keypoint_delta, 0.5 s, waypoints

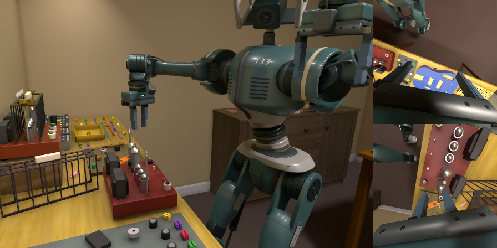R -159 237 892, 1 100 0, -62 0 -79, 33. L 273 28 519, 0 100 0, 56 0 -83, 110. Base. Camera 437, 1 25 97, 100 -2 0

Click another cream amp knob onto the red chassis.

R412525563510499491488500514 L500500500500500500500500500 B500500500
